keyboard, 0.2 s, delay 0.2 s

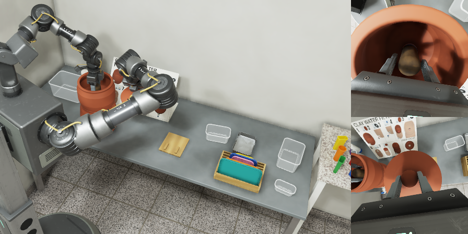R -100 1090 1340, 15 85 51, 96 0 -28, 41. L -344 1236 1499, 0 100 0, 16 0 99, 63. Base. Camera 1523, 4 68 73, 100 -6 0

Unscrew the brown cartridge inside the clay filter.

R> x10 L> e18
